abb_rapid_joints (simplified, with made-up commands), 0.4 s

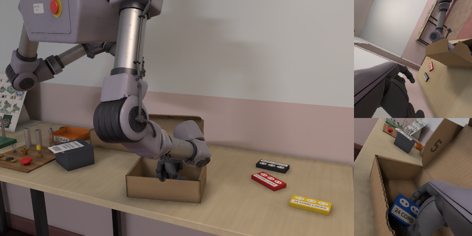R joints -33 14 98 -125 57 92, 189 -154 20, 0 0 -100, 34 94 0, 56, tips 15 12 125, 24 83 125, 5 84 125, -12 42 56, -28 40 51. L joints -10 34 134 -110 69 115, 332 127 335, 45 -18 -88, -5 97 -23, 41, tips 15 -8 118, 24 -84 120, 5 -44 74, -11 -40 66, -27 -38 59. Torso joints 587. Base. Camera -564 -856 533, 72 63 -27, 66 -75 -1
T_ROB_R: MoveAbsJ [-32.9,14.4,98.4,-125.4,57.2,91.9], v10, fine, tool0;
T_ROB_R: g_MoveTo 56.4;
T_ROB_R: Set_thumb [15.1,12.0,124.6];
T_ROB_R: Set_index [23.8,83.2,125.5];
T_ROB_R: Set_middle [5.0,83.6,125.5];
T_ROB_R: Set_ring [-11.7,42.2,55.9];
T_ROB_R: Set_little [-27.6,39.6,51.0];
T_ROB_L: MoveAbsJ [-9.9,34.3,133.8,-110.3,69.2,114.6], v10, fine, tool0;
T_ROB_L: g_MoveTo 40.7;
T_ROB_L: Set_thumb [15.0,-8.2,118.1];
T_ROB_L: Set_index [24.1,-84.2,119.6];
T_ROB_L: Set_middle [5.0,-43.6,73.9];
T_ROB_L: Set_ring [-11.3,-40.2,66.2];
T_ROB_L: Set_little [-27.1,-38.0,59.1];
Set_torso [587.4];
Set_base [0.0,0.0,0.0];

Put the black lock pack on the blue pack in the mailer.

T_ROB_R: g_MoveTo 77.4;
T_ROB_R: Set_thumb [15.1,1.0,124.6];
T_ROB_R: Set_index [24.8,93.2,125.5];
T_ROB_R: Set_middle [5.0,93.6,125.5];
T_ROB_R: Set_ring [-11.5,39.9,65.1];
T_ROB_R: Set_little [-27.4,37.6,59.1];
T_ROB_L: g_MoveTo 40.4;
T_ROB_L: Set_thumb [14.9,-8.1,118.2];
T_ROB_L: Set_index [23.8,-83.8,119.6];
T_ROB_L: Set_middle [5.0,-43.5,73.8];
T_ROB_L: Set_ring [-11.1,-40.3,66.2];
T_ROB_L: Set_little [-26.9,-38.1,59.1];
Set_base [0.0,-0.1,0.0];
